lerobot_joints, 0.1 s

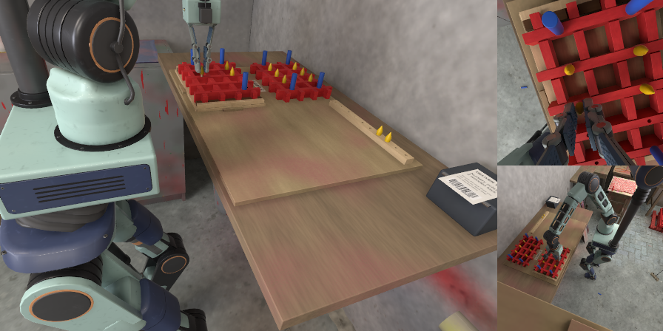R joints -39 31 23 102 -16 51 -21, 303 404 949, 1 -2 -100, 100 0 1, 13. Torso joints 362. Base. Camera 64 -506 1273, 35 73 -59, 93 -36 10
{"j1.pos": -38.9, "j2.pos": 31.1, "j3.pos": 22.8, "j4.pos": 102.1, "j5.pos": -16.1, "j6.pos": 50.9, "j7.pos": -20.9, "grip.pos": 9, "t1.pos": 362.3, "forward.pos": 0.0, "left.pos": 0.0, "turn_left.pos": 0.0}

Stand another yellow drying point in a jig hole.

{"j1.pos": -39.1, "j2.pos": 31.7, "j3.pos": 22.5, "j4.pos": 102.5, "j5.pos": -16.5, "j6.pos": 49.8, "j7.pos": -20.6, "grip.pos": 0, "t1.pos": 362.3, "forward.pos": 0.0, "left.pos": 0.0, "turn_left.pos": 0.0}
